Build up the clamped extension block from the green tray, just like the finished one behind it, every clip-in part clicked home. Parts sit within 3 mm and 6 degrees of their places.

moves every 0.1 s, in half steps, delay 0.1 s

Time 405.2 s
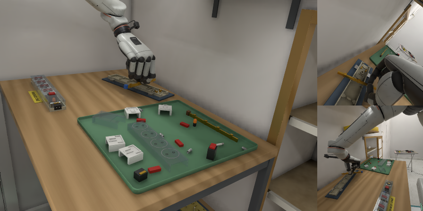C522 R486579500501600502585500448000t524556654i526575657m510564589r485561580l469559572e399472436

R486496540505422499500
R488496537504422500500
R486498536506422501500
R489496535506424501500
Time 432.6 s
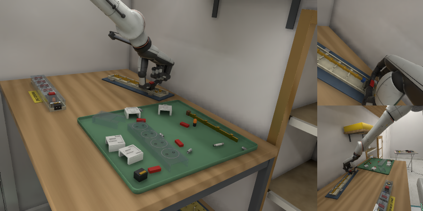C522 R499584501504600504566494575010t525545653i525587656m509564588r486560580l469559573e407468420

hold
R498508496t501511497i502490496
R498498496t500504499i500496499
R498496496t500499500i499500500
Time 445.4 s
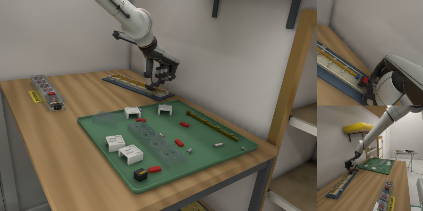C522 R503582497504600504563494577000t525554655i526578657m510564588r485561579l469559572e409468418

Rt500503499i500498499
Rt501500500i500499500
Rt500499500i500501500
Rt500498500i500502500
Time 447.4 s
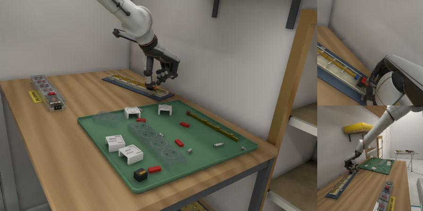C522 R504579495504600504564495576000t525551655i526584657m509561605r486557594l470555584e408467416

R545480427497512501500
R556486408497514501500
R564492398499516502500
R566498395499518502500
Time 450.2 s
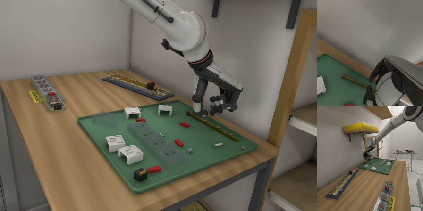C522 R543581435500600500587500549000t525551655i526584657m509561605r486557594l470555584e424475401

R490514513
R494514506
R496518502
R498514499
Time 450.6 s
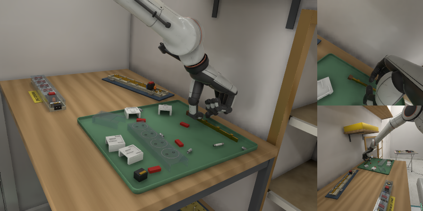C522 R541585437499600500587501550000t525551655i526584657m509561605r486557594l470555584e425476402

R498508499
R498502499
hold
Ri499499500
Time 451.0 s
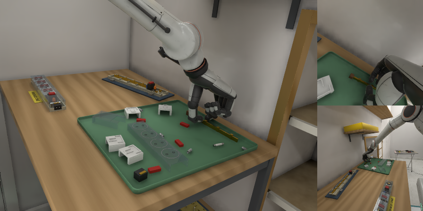C522 R541587437499600500587501550000t525551655i526584657m509561605r486557594l470555584e425476402

hold
Rt500503500i500497500
Rt500505500i501494500
hold
Rt500504499i501494499
Rt499504499i500495499
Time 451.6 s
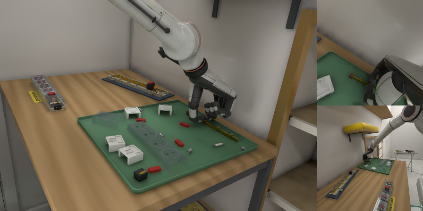C522 R541587437499600500587501550000t525555655i526578657m509561605r486557594l470555584e425476402

Rt499500500
Rt500501499i500498498m500500499r500500499
Rt501502498i501497497m500500496r500500497l501501497
Rt501504498i501496498m500500496r500500496
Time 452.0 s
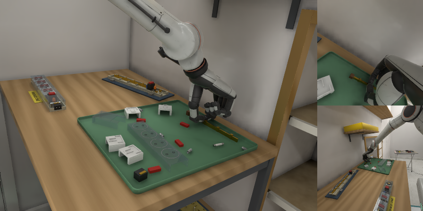C522 R541587437499600500587501550000t524556655i526576657m509561605r486557594l470555584e425476402

Rm500500495r500500496l501501496
Rt501504498i501495498m500500495r500500496l500501496
Rt501505498m500500496r500500496
Rt501506498i501494497m500500496r500501496l500501497
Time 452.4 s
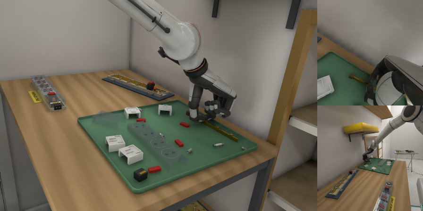C522 R541587437499600500587501550000t525556654i527576657m509562598r486557588l470557579e425476402

Rt501506497m500500496r500501496l501501497
R498496499t501507497i501493496m500500496r500501496l501501497
R498492499m500501496r500501496l500501497
R498484499
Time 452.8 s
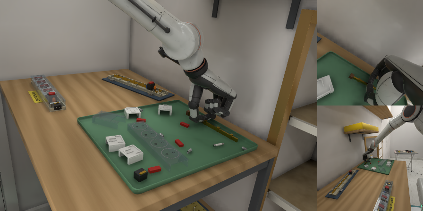C522 R541587437499600500587501550000t525556654i527576657m509562593r486558583l470558575e425476402

R500476500m500501497r500502498l500501498
R499470502
R497466501m500501498r499502498
R498464499
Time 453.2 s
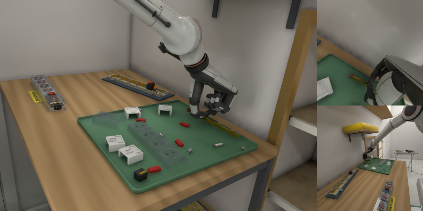C522 R541582437499600500587500550000t525556654i527576657m509563589r486560580l469559573e423474401

R500468500
R500482500
hold
R498498499
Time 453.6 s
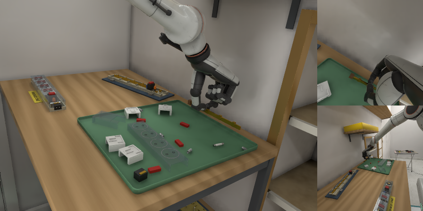C522 R541577437499600500587500550000t525556654i527576657m509564589r485561580l469559572e422473401

hold
R497498498
R486498496500498500500
R472498493501494498500
R449496484501486498500
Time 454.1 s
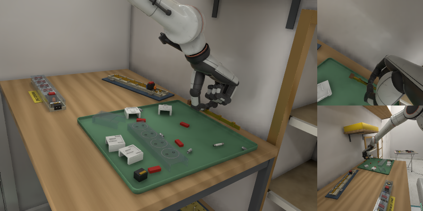C522 R541577437499600500586501550000t525556654i527576657m509564589r485561580l469559572e421473401

R425498477500478500500
R411504474502474501500
R407512473502474501500
R423518478501480503500
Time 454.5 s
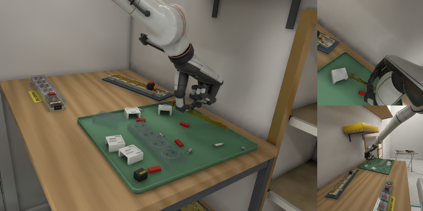C522 R524578432501600500577499564000t525556654i527576657m509564589r485561580l469559572e410465397

R445522484501486503500
R470524492500492504500
R489520496500496504500
hold
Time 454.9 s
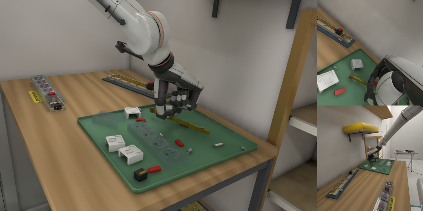C522 R514582429501600500571499570000t525556654i527576657m509564589r485561579l469559572e407464395

hold
hold
hold
R497506501
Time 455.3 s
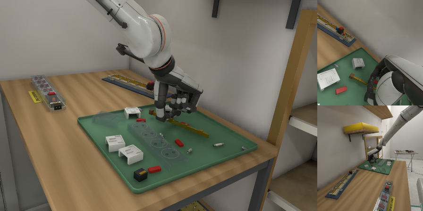C522 R514584429499600500571500571000t525556654i527576657m509564589r485561579l469559572e409464395

R497512501
R497514501
R498508499
R498506499
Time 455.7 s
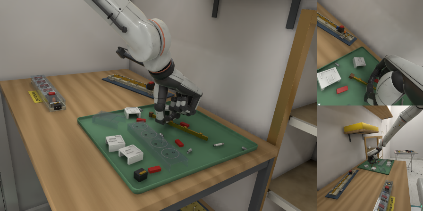C522 R514586429499600501571500571000t525556654i527576657m509564589r485561580l469559572e410465396

hold
R498500499
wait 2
Rt501503499i501496498
Rt501500500i500499500
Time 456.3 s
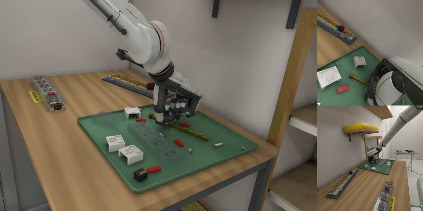C522 R514587429499600500571500571000t525556654i527576657m509564589r485561579l469559572e410465396

Rt500499500i500501500
Rt500498500i500502500
Rt500497500i500503500
Ri499504500m500499505r500499502l500499502
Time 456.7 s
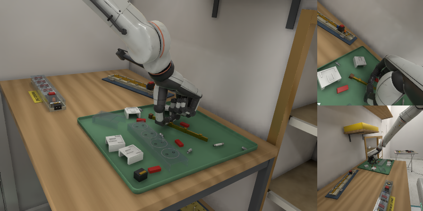C522 R514587429499600500571500571000t525554654i527578657m509564589r485561579l469559572e410465396

Rm500498510r500497509l501497508
Rm500497511r500499507l500499506
Rm500497506r500499504l501499503
Rm500499504r500500503l501498504
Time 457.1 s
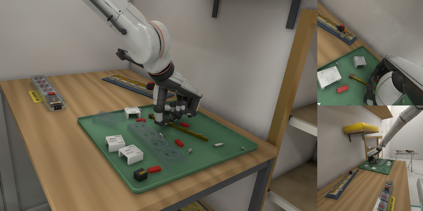C522 R514587429499600500571500571000t525553654i526581657m509560600r486559587l469557579e410465396

Rm500500503
Rr500500503l501499504
Rm500501502r500500503
Rm500501502l501501502
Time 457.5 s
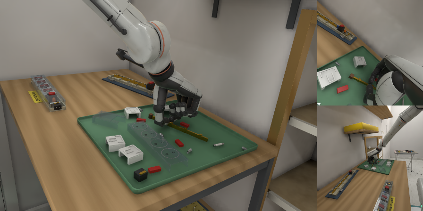C522 R514587429499600500571500571000t525553654i526581657m509560603r486558591l470555583e410465396

Rr500499502
R498496499501502498500t500497500i500502499m499501502
R498492499501508498500r500499501
R499490497500520500500
R499488495500534500500
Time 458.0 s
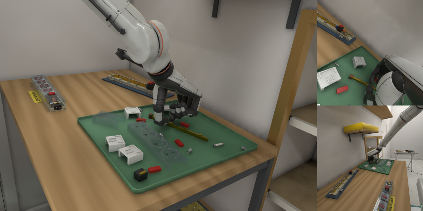C522 R514586429500600501574500567000t525550655i526583656m509561605r486557593l470556585e408464396

R499488495500540500500
R499492495498534499500
R500496496498528499500
R499496497497526501500
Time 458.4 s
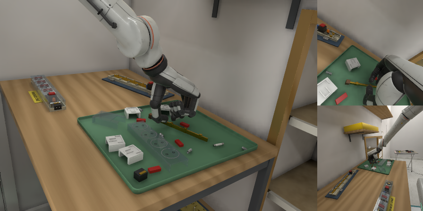C522 R514585428500600502589500546001t525550655i526583656m509561605r486557593l470556585e404462397

R499496497498526499500
R499496497498526499500
R499498497498524499500
R501496498498522499500
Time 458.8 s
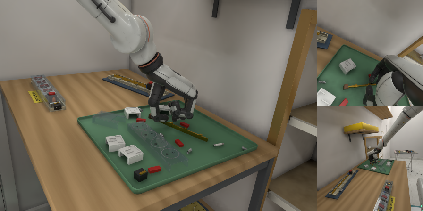C522 R514584427500600502596500529001t525550655i526583656m509561605r486557593l470556585e402461398

R499496497498522499500
R499496497499522502500
R500496496499522502500
R500498496498522499500
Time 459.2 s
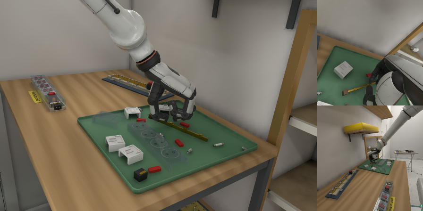C522 R515584427499600502599500510001t525550655i526583656m509561605r486557593l470556585e401461400

R501496498498522499500
R501496498497528501500
R502496497497536501500
R505496496498542499500
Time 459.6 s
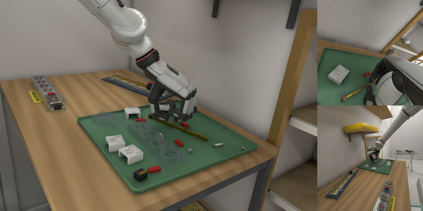C522 R515584427500600501600501491001t525550655i526583656m509561605r486557593l470556585e401461402

R505494496498546499500
R505496496497558501500
R506498494497572501500
R506500494497580501500
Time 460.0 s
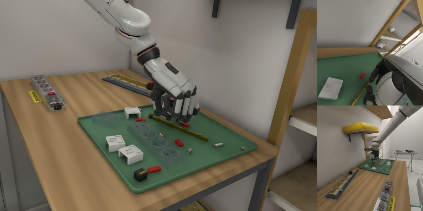C522 R517583425501600502588500453001t525550655i526583656m509561605r486557593l470556585e405463407

R503504495496580502500
R500506496496580502500
R498510496498580503500
R499510495498580503500
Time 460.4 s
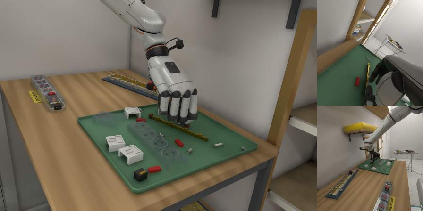C522 R518583424502600501546500411001t525550655i526583656m509561605r486557593l470556585e416472415

R498510496498578503500
R496504500500578504500
R492498507501578503500
R488490516501580503500
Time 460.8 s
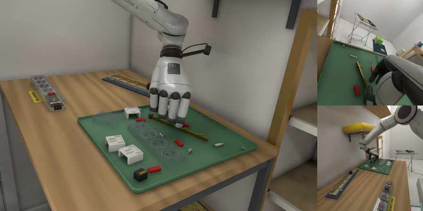C522 R518584423502600500488500401001t525550655i526583656m509561605r486557593l470556585e429485419

R484484523502576504500
R483482525502566504500
R482486522502552504500
R486494515502536504500
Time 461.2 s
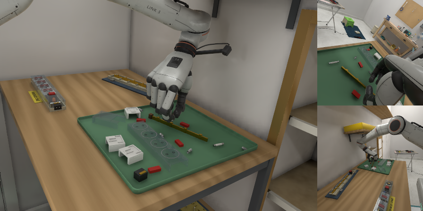C522 R515580428502600499439500421001t525550655i526583656m509561605r486557593l470556585e438496420

R491500511503520502500
R494502506503508502500
R496500502502502501500
hold
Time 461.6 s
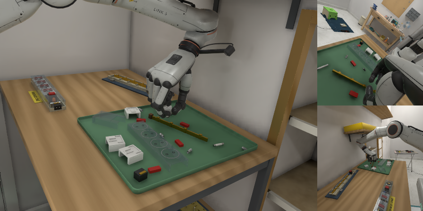C522 R514580430501600500429500430001t525550655i526583656m509561605r486557593l470556585e439498420

hold
R506506490502500501500
R514514480
R513516482
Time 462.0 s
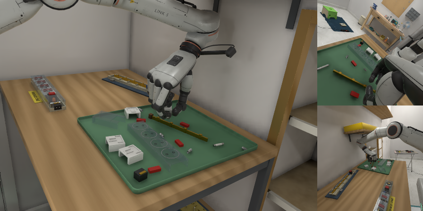C522 R515582428500600500429500430001t525550655i526583656m509561605r486557593l470556585e440500419

R509512489500502500500
R503516495
R501520498
R498516499
